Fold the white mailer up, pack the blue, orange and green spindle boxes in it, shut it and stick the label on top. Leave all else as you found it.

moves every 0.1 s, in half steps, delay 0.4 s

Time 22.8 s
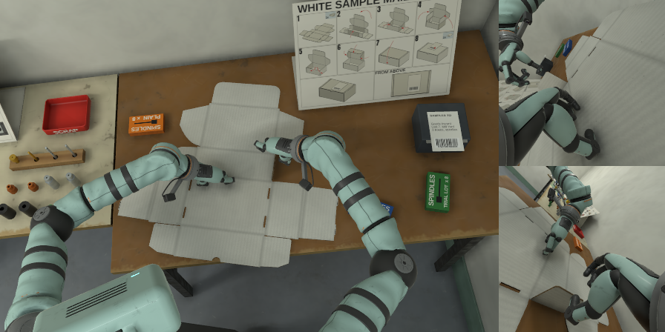C564 R489771385481596518413475543025t513514590i513565591m505537562e548739303 L451792377502599514400502498026t514487590i513434591m505464562e365746334

hold
Li500503501
R486500495 L494500498
R463504486501496496500 L487466501
R446506479503494492500 L466444510498494496500
R440504474504494491500 L437448519495490494500t497501500i500499500
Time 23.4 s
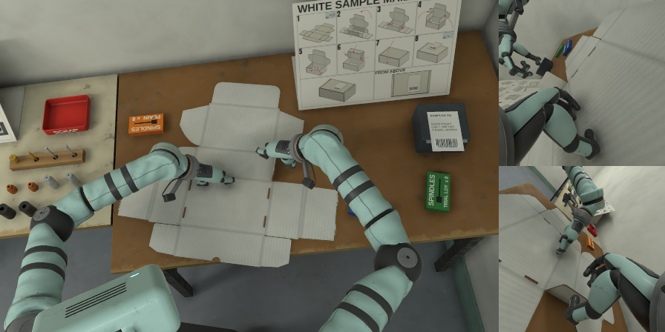C564 R491770380492599512408488538025t513514590i513565591m505537562e550732304 L451792377502599514400502498026t514487590i513434591m505464562e365746334

R438510473501494491500 L422468530493488493500t496502499i500498499
R439524479501496491500 L423484546493484493500t496502499
R444548485503496492500 L431494559490482493500
R457574489502496494500 L436500565487484494500
R473576493 L443512560490486493500
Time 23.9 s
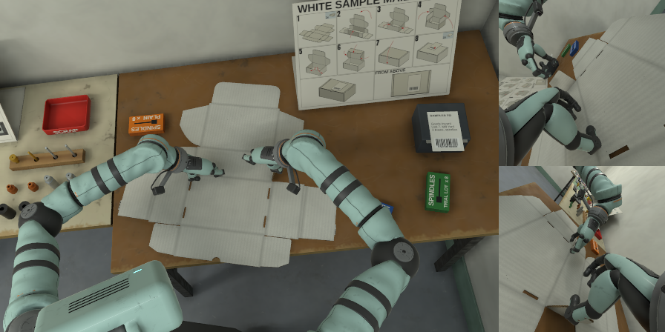C564 R481771377496599513407492535025t513514590i513565591m505537562e548732306 L443784379504599512400504494022t517485591i513436592m505464562e358741333

R489560495 L455532546493490495500
R498544496 L473544527498494499500
R502534497 L495542511
R501522496 L511530498
L521514495
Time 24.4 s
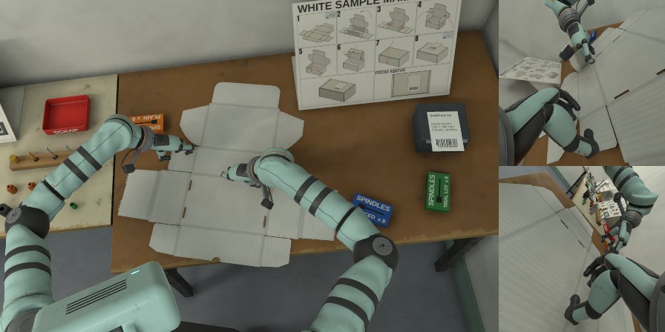C564 R468786374502599514405498532025t513514590i513565591m505537562e540739309 L424783395510599503403510479025t513486590i513435591m505464562e354741332

R501516498i500500501 L520506497
Rt502498501 L513502499
L510500500500500493500
Ri500501502 L508496499504500481500
Rt503499501 L506494499506500470500t502497499
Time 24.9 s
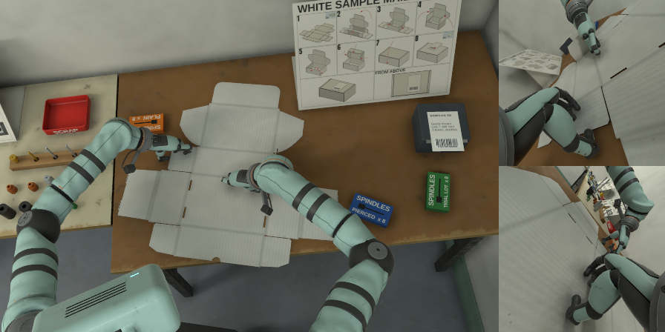C564 R468792373502599514405497532024t512514590i513565590m505537562e539743308 L423792398510599503403511477026t513487591i513435591m505464562e358745332

L506494499506500467500
Rt502499501 L506494499508500469500t503496499
Ri499502502 L507494497509500467500
R502518497500500500500 L508494499506500475500t503495499
Rt502498501i499503502 L510494497502500487500
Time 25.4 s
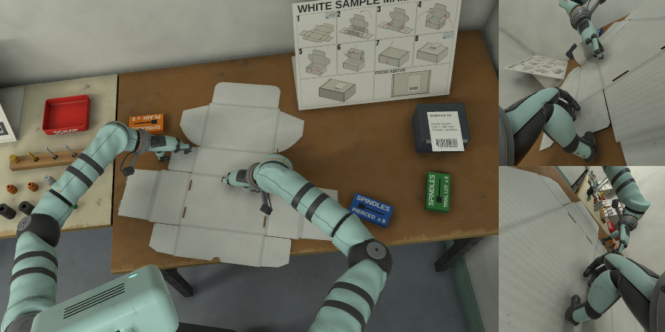C564 R468792373502599514405498532025t513514590i513564591m505537562e539743309 L423791398522597506405523477027t512489591i513435591m505464562e357748330

L511490498t503494498
Rt503498501 L514484498
L514482498t504494498
Ri499504502
Lt505495498
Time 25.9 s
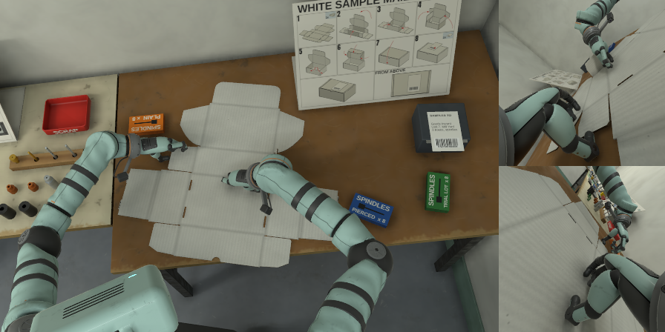C564 R468792373503599514405498531025t513513590i513564591m505537562e539743309 L423789398543590511413544479027t512489591i513435591m505464562e355755325

Ri499505502 Lt505496499
hold
L514496498500500497500
Ri499506502 L515488496502500487500
Rt503499502 L516478494506500475500
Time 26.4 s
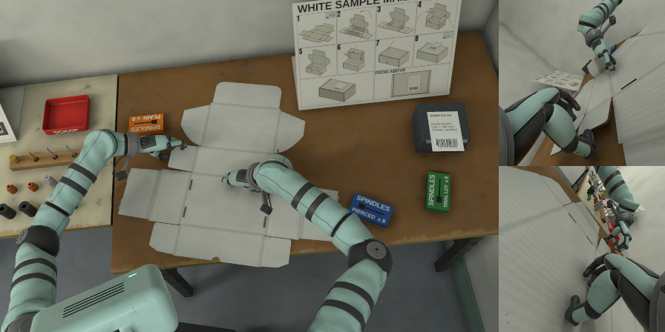C564 R468792374503599514405498531025t513513590i513564591m505537562e539742309 L423787398544589511413545479024t512486590i513435591m505464562e355754325

L516474494506498470500t505498500
Ri499506503 L516476494508498471500e505524486
L519480494506500475500e507520490
L521482495503500478500t505500501e512520494
L521484495502500484500e513518495
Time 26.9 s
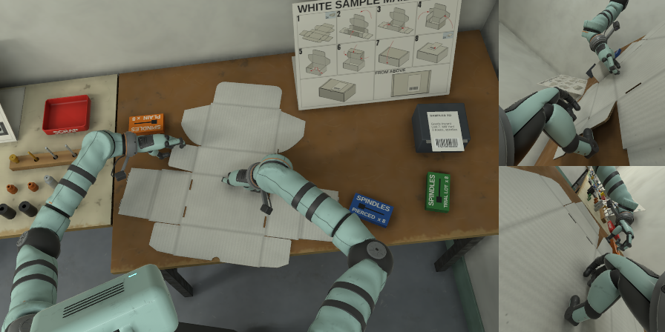C564 R468792373503599514405498531025t513513590i513565591m505537562e539742309 L424784398552585512418553481023t513485590i513435591m505464562e355756324

L518486496503500490500t504501501
L504490498500500503500t504502501
Ri499506503 L486496502496500517500t503502502
L474520506494498525500t500502501
L469546505494498530500t497501500
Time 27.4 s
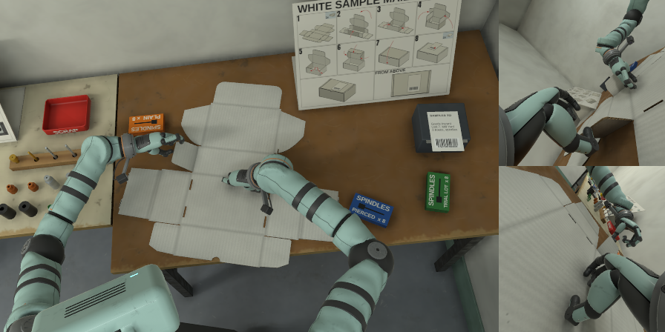C564 R468792373502599514405498531025t513513590i513565591m505537562e539743309 L427777398568572516430570483022t514484589i513435591m505464562e355761322

Ri499506502 L479554505492500529500t496501500
L493552503493500527500
L507532500496500517500
L516510499498500506500
L522502496
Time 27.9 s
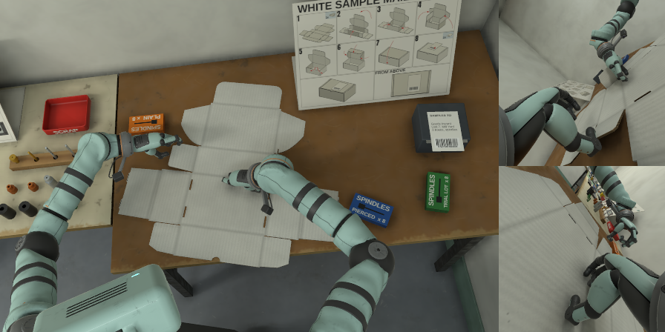C564 R468792373502599515405497531025t513514590i513565591m505537562e539743309 L422783398553584513419555480025t515486591i513435591m505464562e353756324

Rt504498502 L525502496
Ri499507503 L522496496t501500499
L520490497500500500500
L521472498501500506500
L525454496499500512500e496462519
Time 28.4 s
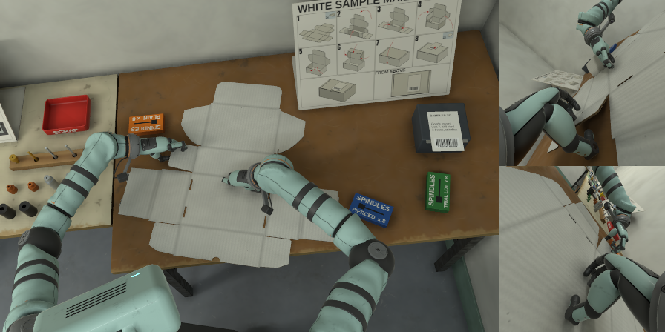C564 R468792373502599515405497531025t513514590i513565591m505537562e539743309 L424789398544589511413545479025t513487591i513435591m505464562e355756325

Rt504497503 L533454494501500513500e501460523
L542462493506502509500e510472520
L550474492507502507500t500499500
L554484489507502507500
L556496491506504509500t501499500
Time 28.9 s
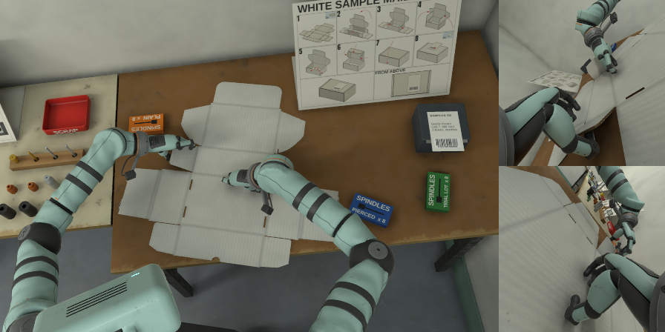C564 R468792373502599515405497531025t513514590i513565591m505537562e539743309 L430784397540591511411541479025t514487590i513435591m505464562e355752327

L555508492506504509500t501499500
L550520492503502510500
L545530492500502510500
L533536494498502513500
L524536497498500516500t499500500
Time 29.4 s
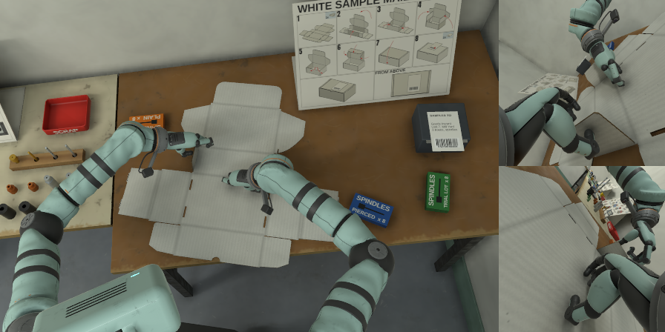C564 R468792373502599515405497531025t513513590i513566591m505537562e539743309 L443778395532594515408534483025t514487590i513435591m505464562e360747332

L514522498498498513500
L503506500
L480476503503500490500
Ri499506502 L459446505503500475500
R498518499t504496502 L441440507501498474500
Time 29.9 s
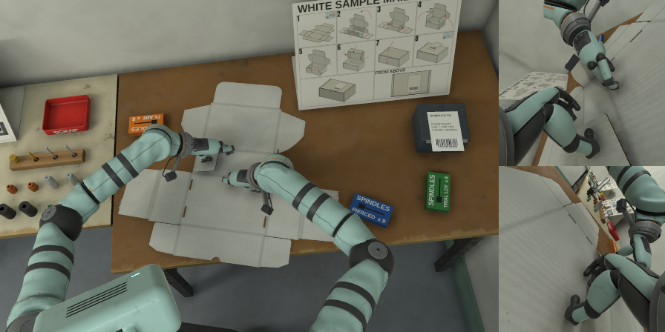C564 R468792373502599515405497531025t513514590i513566591m505537562e539743309 L454787394521597515404523485025t514486590i513435591m505464562e371747335

L430446509498496482500
L430456492492494494500
L439468464486492502500
L455478436484488508500e426462477
Ri499505502 L469488412483484510500
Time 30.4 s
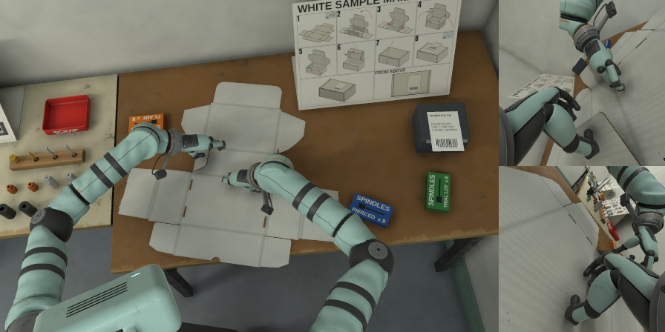C564 R468792373502599515405497531025t513513590i513566591m505537562e539743309 L447779394531594516407533484025t513487590i513435591m505464562e362747333

L489500399481482509500
L507512394484482506500
L517516394483484503500
L519516393482484504500
Ri499504502 L523520396482482504500
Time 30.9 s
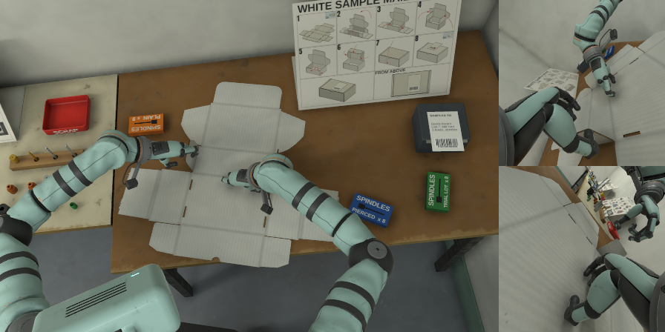C564 R468792374502599514405498531026t514513590i513566591m505537562e539742309 L433771382527596510409529471025t513487590i513435591m505464562e343739326

L526522398485482504500
L536528405486482502500
Rt504498502 L547534410487480501500e541574497
L550538413488480499500
L549536417490480500500
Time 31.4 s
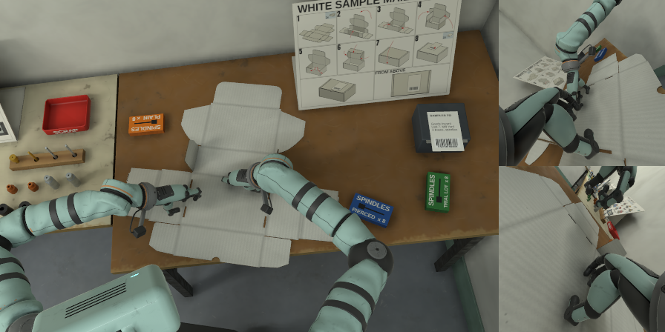C564 R468792374502599514405498531026t514513590i513566591m505537562e539743309 L436776352522598499415519451025t513487590i513435591m505464562e336738322

L533520447493488500500
L511504481
Ri499503502
hold
hold
